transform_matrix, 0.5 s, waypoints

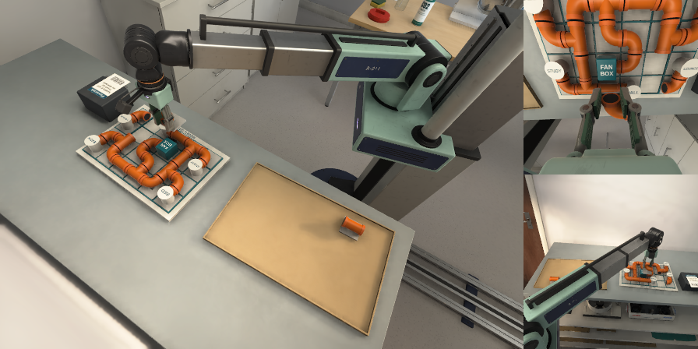R 718 365 134, 0 0 -100, 95 -31 0, 30. Base. Camera 361 837 711, 6 -56 -83, -96 -25 10
matrix: 0.313 0.950 -0.004 0.718 0.950 -0.313 0.001 0.365 -0.001 -0.005 -1.000 0.134; gripper: 0.030
base: 0.000 0.000 0.000

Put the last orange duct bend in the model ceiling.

matrix: 0.329 0.944 0.004 0.817 0.944 -0.329 0.002 0.322 0.003 0.003 -1.000 0.107; gripper: 0.018
